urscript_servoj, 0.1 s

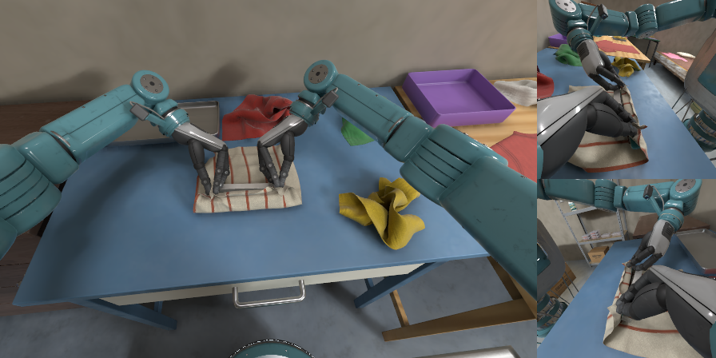R joints 75 11 -60 45 107 -99 -31, 479 -57 831, -77 2 -64, 13 98 -12, 0, tips 15 41 125, 22 49 125, 4 47 126. L joints 79 16 -74 47 120 -95 -35, 478 78 829, -76 -1 -65, -12 98 12, 0, tips 15 -40 126, 21 -52 126, 3 -48 126. Torso joints 218. Base. Head -6 54. Camera 179 -7 1261, 58 -6 -81, -10 -99 0
servoj([1.3023, 0.1962, -1.0455, 0.7902, 1.8737, -1.7256, -0.5469]) # right
rq_move(255) # right
set_thumb([0.015, 0.041, 0.125]) # right
set_index([0.022, 0.049, 0.125]) # right
set_middle([0.004, 0.047, 0.126]) # right
servoj([1.3834, 0.2848, -1.2942, 0.8260, 2.0980, -1.6517, -0.6075]) # left
rq_move(255) # left
set_thumb([0.015, -0.040, 0.126]) # left
set_index([0.021, -0.052, 0.126]) # left
set_middle([0.003, -0.048, 0.126]) # left
set_torso([0.218])
set_base([0.000, 0.000, 0.0000])
set_head([-0.1005, 0.9485])

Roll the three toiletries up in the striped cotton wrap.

servoj([1.3061, 0.2032, -1.0423, 0.8090, 1.8724, -1.7238, -0.5363]) # right
set_thumb([0.016, 0.051, 0.122]) # right
set_index([0.021, 0.043, 0.123]) # right
set_middle([0.005, 0.044, 0.124]) # right
servoj([1.3914, 0.2921, -1.2938, 0.8466, 2.0928, -1.6470, -0.5924]) # left
rq_move(254) # left
set_thumb([0.016, -0.056, 0.121]) # left
set_index([0.020, -0.041, 0.122]) # left
set_middle([0.004, -0.044, 0.124]) # left
set_base([0.000, 0.000, 0.0001])
